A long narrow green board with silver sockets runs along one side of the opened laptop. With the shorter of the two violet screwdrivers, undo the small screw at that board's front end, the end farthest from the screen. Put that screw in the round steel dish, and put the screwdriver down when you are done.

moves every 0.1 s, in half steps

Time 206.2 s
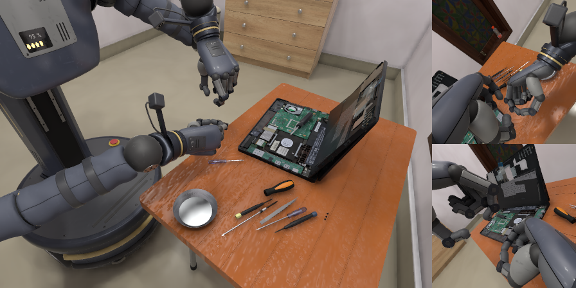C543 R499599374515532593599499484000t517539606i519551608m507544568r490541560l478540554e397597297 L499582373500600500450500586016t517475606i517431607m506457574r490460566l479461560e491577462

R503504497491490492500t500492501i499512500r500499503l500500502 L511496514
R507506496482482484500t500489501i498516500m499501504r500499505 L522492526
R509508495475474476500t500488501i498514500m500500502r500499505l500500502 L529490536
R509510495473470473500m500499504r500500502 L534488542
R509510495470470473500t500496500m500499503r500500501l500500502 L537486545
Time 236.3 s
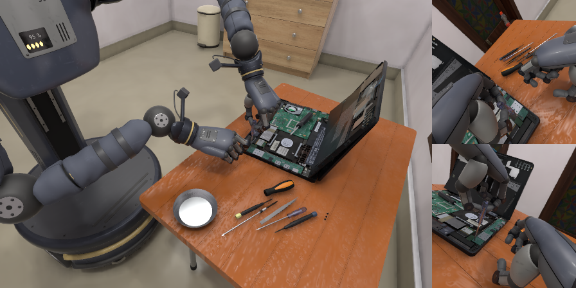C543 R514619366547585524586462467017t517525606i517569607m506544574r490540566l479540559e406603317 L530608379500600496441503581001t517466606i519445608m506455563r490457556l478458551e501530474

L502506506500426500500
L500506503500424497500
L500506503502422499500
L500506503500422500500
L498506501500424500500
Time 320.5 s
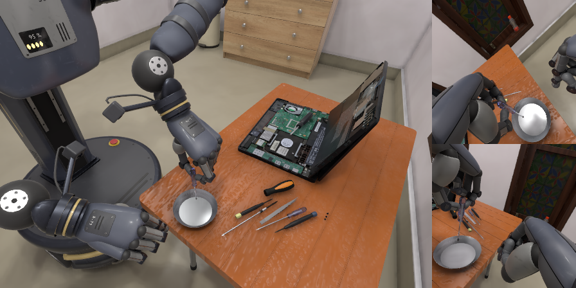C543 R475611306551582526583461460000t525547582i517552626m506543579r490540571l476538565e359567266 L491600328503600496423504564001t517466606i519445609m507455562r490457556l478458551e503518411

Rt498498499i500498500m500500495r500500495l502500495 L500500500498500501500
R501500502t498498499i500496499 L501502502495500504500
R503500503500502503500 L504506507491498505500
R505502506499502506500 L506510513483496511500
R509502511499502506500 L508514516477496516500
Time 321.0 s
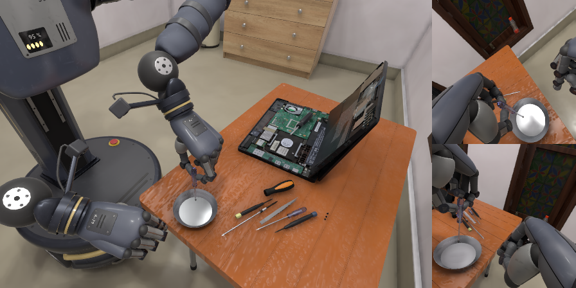C543 R475612307549583526584463459000t522544581i517548625m506543575r490540566l478538560e361567266 L492601329498599489422505562001t517466606i519445609m507455562r490457556l478458551e505521416

R511504514498504507500 L512516518472496520500e518538566
R511504517496506508500 L512516518470496520500
R514504517496508508500 L511516520471494519500
R516506523496508511500 L511518520472494520500
R516506523497506513500 L511518520471494521500
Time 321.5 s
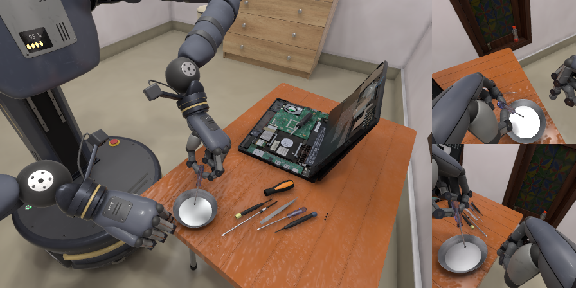C543 R479613311544588521584469455000t521544581i517548625m506543575r490540566l478538560e369571268 L494606333482591463418506557001t517466606i519445609m507455562r490457556l478458551e509534435

R518506524497506513500 L511520520470494520500
R519506523495508512500 L511520520470494520500e489556566
R519508523495508512500 L511518520471496521500e484554562
R516510523496506511500 L510518518472496520500e477564560
R518510524498506510500 L511520520471494519500e470570558
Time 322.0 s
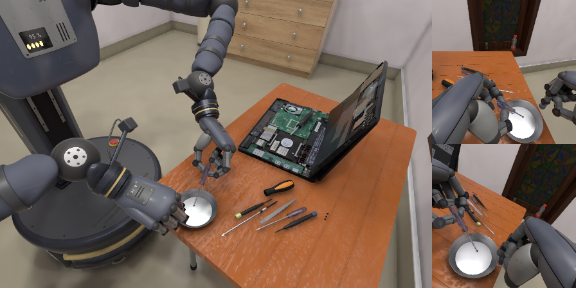C543 R483616317535593515584477451000t521544581i517548625m506543575r490540566l478538560e382576271 L496610337468572439414505551001t517466606i519445609m507455562r490457556l478458551e505551454

R518512524498504507500 L510520518471494519500e466570554
R518514524498504504500 L508520516474494519500e463568546
R513512523500502503500 L507520512480496514500t502483490e465558534
R512512521500502503500 L504520507486498509500e472544520
R510512515 L500518503493498504500
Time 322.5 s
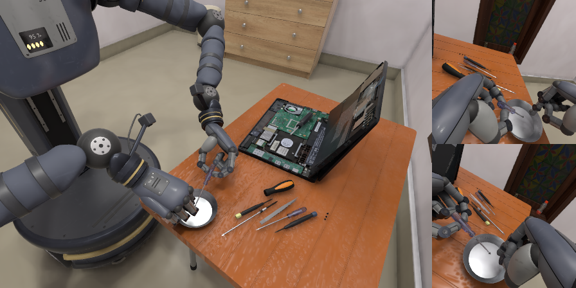C543 R487619324531594513583480449000t521544581i517548625m506543575r490540566l478538560e390580276 L498615341461553424412502547001t517466606i519445609m507455562r490457556l478458551e496567464

R509508514 L500516500
R505506509 L497512497
R502504506 L497506497
L499504498
hold
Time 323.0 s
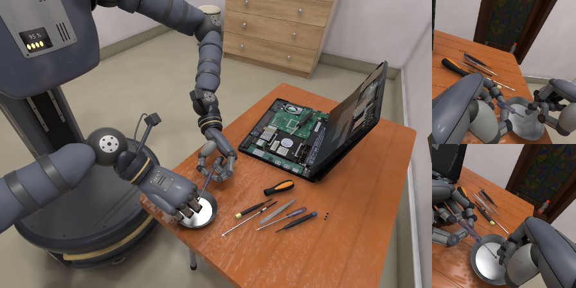C543 R489621326531594513583480448000t521544581i517548625m506543575r490540566l478538560e392582278 L498618340462552424411503546001t517466606i519445609m507455562r490457556l478458551e495570464

R500500500
hold
L500498500498500501500
R500504500 L500500500495502504500
R500510500 L501502502494502505500
R500512500 L500502500495502504500
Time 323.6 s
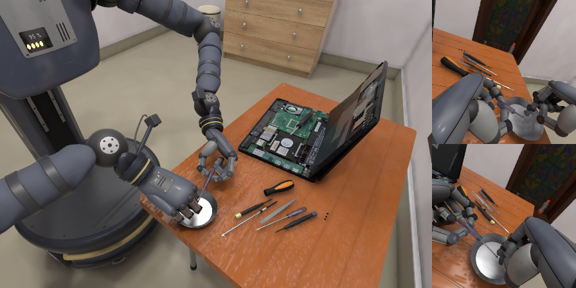C543 R489622326531594513583480448000t521544581i517548625m506543575r490540566l478538560e392583278 L498618340460549423412502547001t517466606i519445609m507455562r490457556l478458551e493572465

R500510500 L500500500
R500508500
R500508500
R500508500
R498506501
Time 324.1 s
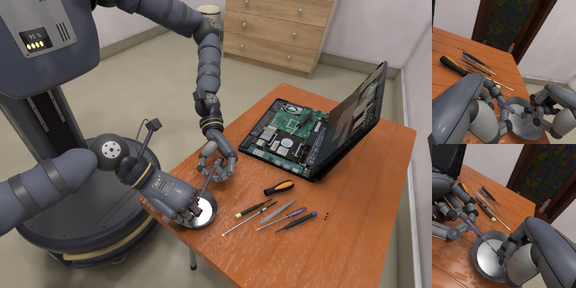C543 R489624326531594513583480448000t521544581i517548625m506543575r490540566l478538560e391583279 L498618340459548422412502547001t517466606i519445609m507455562r490457556l478458551e493572465

R498506501
R500506500e503496497
R500506500
R500506500 Lt503486492i503513492
hold
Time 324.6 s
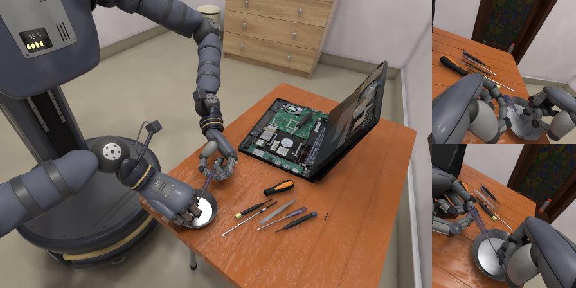C543 R489626326531594513583480448000t521544581i517548624m506543575r490540566l478538560e392583279 L498618340459548422412502547000t517461604i520451606m507455562r490457556l478458551e493572465

hold
L501500502t503484491i503513491
L503498503
hold
Lt502486492i502511492m500500498r500499498l500500499
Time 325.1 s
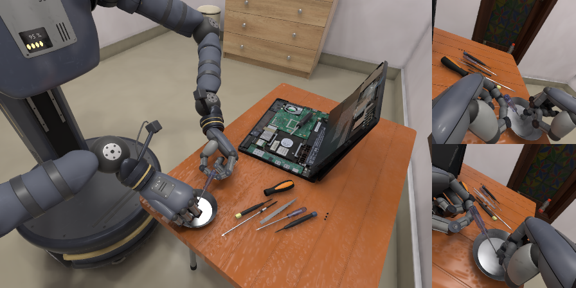C543 R489626326531594513583480448000t521544581i517548624m506543575r490540566l478538560e392583279 L498618341459548422412502547000t517461606i520451607m507455562r490457556l478458551e493572465

R500500500500500500500 Lt502492495i502506495m500499497l500499498
Lt501497498i501502498r500499498
Lt501500500i500499500m500500501r500499500l500500501
Lt501500500m500501504r500501503l501502503
Ri500501500 Lm500502506r500502504l501502504
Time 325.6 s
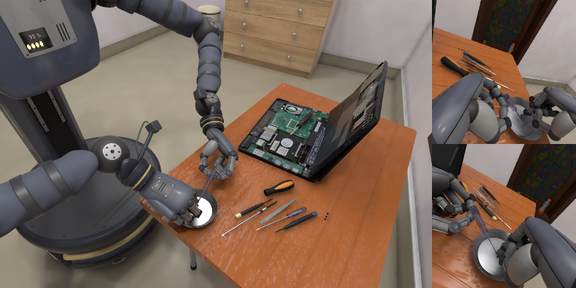C543 R489626326531594513583480448000t521544581i517548624m506543575r490540566l478538560e392583279 L498618341459548422412502547000t517461606i520449607m507454562r490456555l478458550e493572465

Lr500502504l501502503
Ri500501500 Lt500499499m500501504r500501503l501501503
hold
Ri500499500
hold
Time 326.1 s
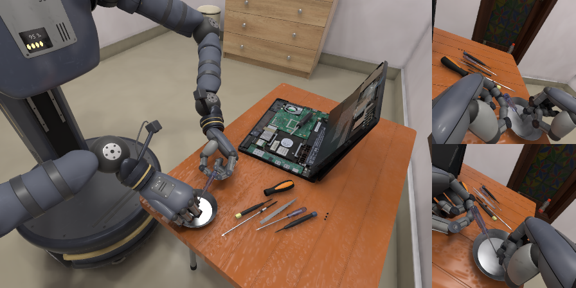C543 R489626326531594513583480448000t521544581i517548624m506543575r490540566l478538560e392583279 L498618341459548422412502547000t517461605i519449607m507456567r490458560l479460554e493572465

R500500497i500498500 Li500501499
R500498497i500500499
R500496497 Lt501498500m500500501
R501494494 Li501502500
R499494493i500502501
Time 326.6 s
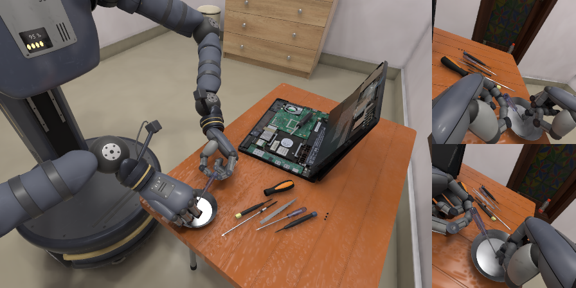C543 R489625325531594513583480448000t521543581i518545624m506543575r490540566l478538560e391583278 L498618341459548422412502547000t517461606i519449607m507456568r490458560l479460554e493572465

R498488494i500502501
R498480494 Li500502499
R501470494503500500500
R502464496507502505500
R509462505516504510500
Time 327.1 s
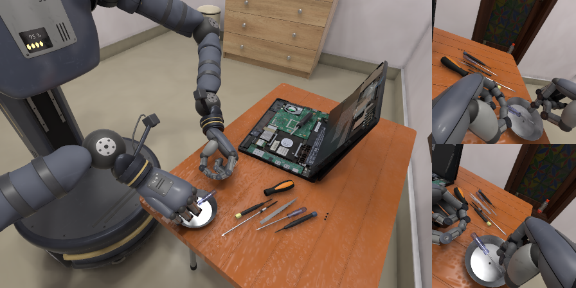C543 R488619323530594515583482447000t521544581i518547624m506543575r490540566l478538560e392580276 L498618341459548422412502547000t517461606i520450608m507456568r490458560l479460554e493572465

R519462513526504512500
R521462516530506514500e533480499
R521464519530506514500e534480500
R518470516526504512500 Li500501499
R513478513519504510500
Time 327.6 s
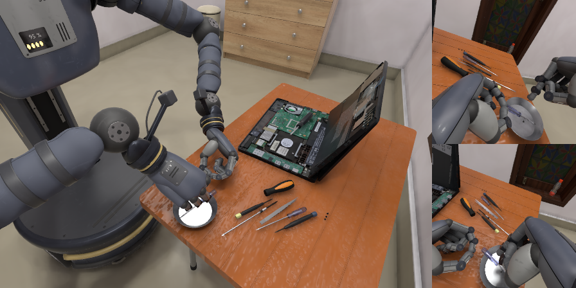C543 R493609329519591538581507442000t521544581i518547624m506543575r490540566l478538560e399576276 L498618341459548422412502547000t517461606i520450607m507456568r490458560l479460554e493572465

R507488505509502505500
hold
hold
hold
Rt499501502i499504501
Rt499499517i498518504
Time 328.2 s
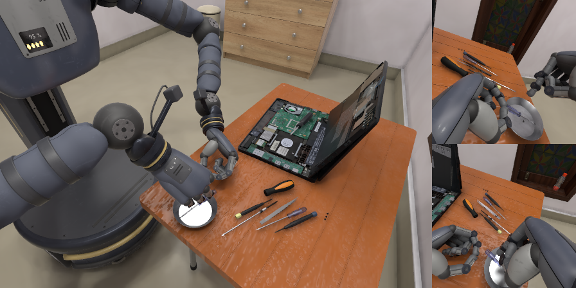C543 R494607330518589541581511442000t521544582i517549625m506543575r490540566l478538560e401575277 L498618341459548422412502547000t517461606i520449607m507456568r490458560l479460554e493572465

Rt497481538i497538504
Rt495458541i498550500l500501500
Rt495448525i499542496l501501500
hold
Rt499481498
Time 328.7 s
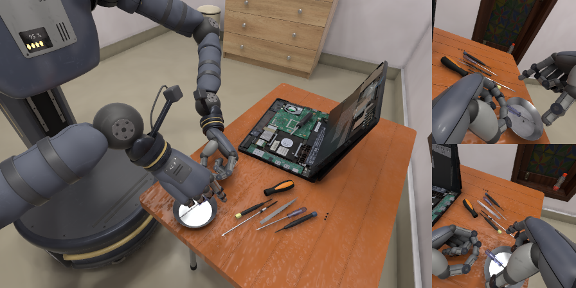C543 R494607330518589541581511442066t515493624i515604624m506543575r490540566l479539560e401575277 L498618341459548422412502547000t517461606i520449607m507456568r490458560l479460554e493572465

Rt500492498
hold
hold
Rt500511501i500486502 L506492511t500499499i500500499r500501501l500500501
Ri500481497 L513482523t500505501i499493501m500500502r500500502l500500502
R500500500498502501500t500513501i500484495 L523468541t500510500i498485501m500499503r500500503
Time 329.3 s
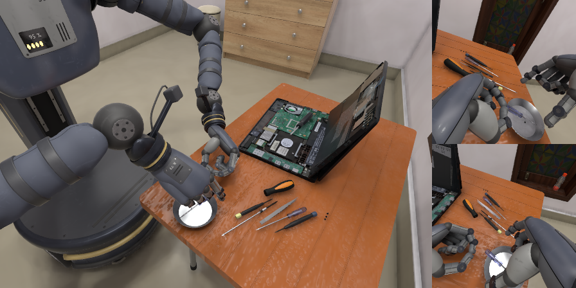C543 R494607330518589541581511442056t515497624i515593625m506543575r490540566l479539560e401575277 L500616343459548422412502547000t517462606i519448607m507456569r490459561l478460555e493570468

R500502500t500509497i501487485 L529456557502500499500t500513500i498483500m499499504r500499503l500500502
R500504503495504504500t500511490i501489486 L530448568508502494500t500510500i499489499m500500502r500500502l500500502
R498504501494506505500t500513483i501489490 L526444569515506490500i499495500m500501503r500500502
R500504500491506505500i501490496 L520448562520508486500l500500502
R498508501491504505500t501511491i501494499 L513456557523508484500r500501501
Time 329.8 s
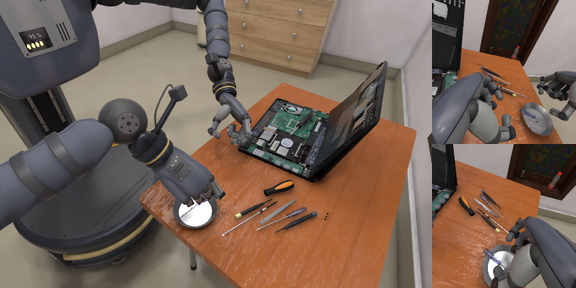C543 R494608330516592536578511438029t516515610i516573608m506543575r490540566l479539560e404575278 L507603360461558429414503550016t517475606i517431608m506456574r490458564l478460558e496546480

R500508503491506505500t502510497i501495500 L510458554524506482500r500501501e499398521
R498506501491506505500t502510499i501495500e511504507 L509458552524506482500l501501501e490404519
R498506501491506508500t500502500i500499500 L506460552524508485500r500501501e486404514
R498508501491506508500t500502499i501495498m500500498r500500499l500500498 L509462549524508485500e482410512
R500506503491506505500t500499499i500498500m500501500r500500501l501500500 L511466545521506485500e477436516
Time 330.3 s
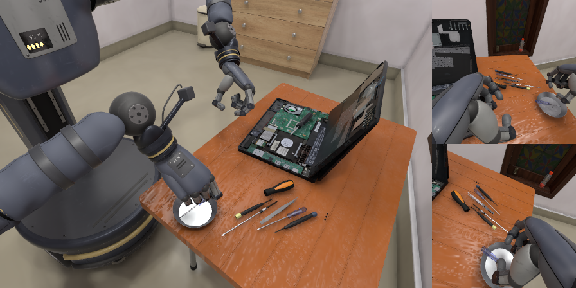C543 R493611330512595527574510433016t517524607i517567607m506543574r490540566l479539559e408576281 L510592376468578446417505556016t517475606i517431608m506457574r490460566l479461560e493520486

R500504503493506504500t500503499m500500501l501500500 L509468542521506485500e473470527
R500506500492506506500t500502499i500499500m500500501r500500501l500500501 L506470539520506486500e471490534
R500508500491506508500t500509498i501492497m500500498r500501498l500500498 L505462547523508484500e465502539
R500510503488508507500t500501500i500498499m500500499r500500499l499500500 L508452560529510479500e455520552
R498510504486510509500t501506499i501494498m500500498r500500498l500500498 L509444570533512478500e454536554
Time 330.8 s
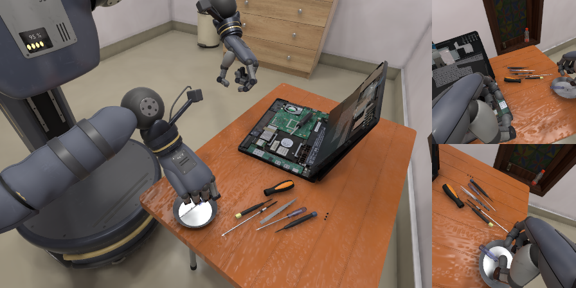C543 R493613330508598518569508428007t517530605i518561606m506544573r490540565l479539559e413576284 L513582390479592466421505562016t517475606i517431608m506457574r490460566l479461560e483519497

R498510504486510509500t500498502i499505502m500500501r500500501l500500501 L510444575533510478500e459542541
R500510503486508509500t500498501l501500501 L510446572533510478500e469538531
R500512500486510509500m500500502 L512448568533510478500e478530523
R500512503486510509500 L510458556529508481500
R500512503488508510500 L507470541520504486500
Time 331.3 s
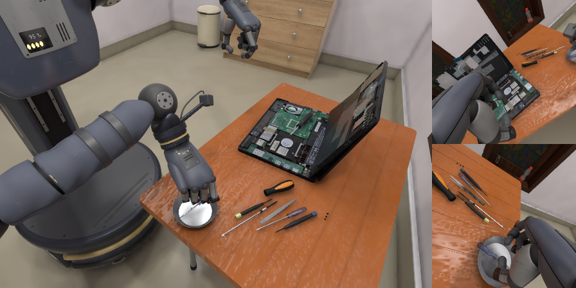C543 R493616330501600505561503421011t517528606i517566608m506543574r490540566l479539560e420576290 L515569410496600495428501570016t517475606i517431608m506457574r490460566l479461560e474528505

R498510501489508509500 L505482522511502491500
R498506501491506505500
R501504502494504502500
R500504500497502503500
R500502500497502503500
